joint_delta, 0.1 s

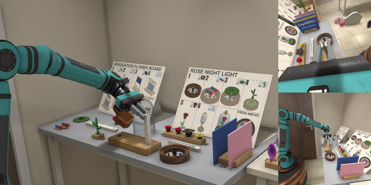R joints -10 8 107 -58 85 -63, 700 -79 153, 0 -86 -51, -100 0 0, 17. Camera -245 -1061 595, 67 70 -25, 71 -70 -9

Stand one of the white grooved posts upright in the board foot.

R500502504498498504483
